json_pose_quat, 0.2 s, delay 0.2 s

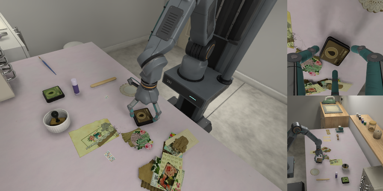R 500 65 43, 0 0 -100, -93 37 0, 94, tips 0 -55 146, 48 27 147, -48 27 146. Camera 839 361 570, -53 -49 -69, -74 67 9
{"arm": {"position": [0.500, 0.065, 0.043], "rotation": [0.000, 0.563, -0.826, 0.001], "gripper": 0.094, "thumb": [0.000, -0.055, 0.146], "index": [0.048, 0.027, 0.147], "middle": [-0.048, 0.027, 0.146]}}

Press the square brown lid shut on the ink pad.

{"arm": {"position": [0.500, 0.065, 0.044], "gripper": 0.074, "thumb": [0.000, -0.043, 0.146], "index": [0.038, 0.021, 0.147], "middle": [-0.037, 0.021, 0.146]}}
